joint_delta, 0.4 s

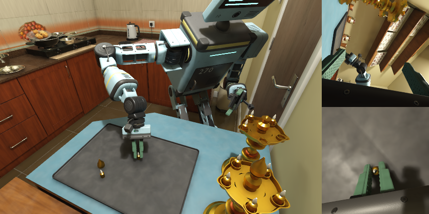R joints 96 102 -92 118 -121 45 51, 401 -556 34, 45 -15 -88, -33 -94 -1, 14. L joints 10 10 -32 130 -102 24 -154, 348 -37 121, 53 -82 21, 2 26 97, 110. Torso joints 380. Base. Camera 858 -633 578, -77 31 -56, 38 93 -1

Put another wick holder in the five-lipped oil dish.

R548531581533597602433486 L501498501502494502506500 T499 B500500500
